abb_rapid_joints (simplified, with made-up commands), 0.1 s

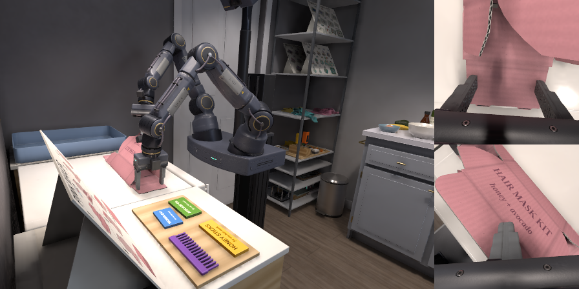R joints 7 16 16 120 -11 28 -40, 430 -124 1003, 28 35 -89, 80 -60 1, 0. L joints -32 58 -38 90 28 44 -105, 511 100 866, -1 -14 -99, -100 5 0, 80. Torso joints 545. Base. Camera 906 921 1271, -63 -73 -27, -76 64 5
T_ROB_R: MoveAbsJ [7.2,16.4,16.0,120.2,-10.9,28.0,-39.7], v10, fine, tool0;
T_ROB_R: g_MoveTo 0.0;
T_ROB_L: MoveAbsJ [-32.5,58.1,-37.5,90.5,28.5,44.1,-104.9], v10, fine, tool0;
T_ROB_L: g_MoveTo 79.8;
Set_torso [545.3];
Set_base [0.0,0.0,0.0];

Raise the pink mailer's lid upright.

T_ROB_R: MoveAbsJ [5.2,16.7,14.3,126.0,-13.7,22.2,-36.9], v300, fine, tool0;
T_ROB_L: MoveAbsJ [-32.0,58.7,-37.1,90.4,28.8,43.5,-105.2], v30, fine, tool0;
T_ROB_L: g_MoveTo 80.0;
